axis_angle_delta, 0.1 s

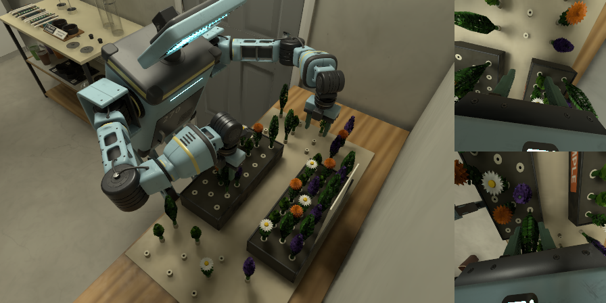R 445 -140 218, -1 0 -100, 100 1 -1, 33. L 588 215 227, 0 0 -100, 100 0 0, 60. Base. Camera 827 -622 1014, -41 52 -75, 79 61 -1

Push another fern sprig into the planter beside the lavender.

right position: 0.0 0.0 0.0; gripper: 3.1
left position: 4.4 2.0 -2.0; rotation: 0.98 -0.17 -0.10 0.6
base: 0.0 0.0 0.0
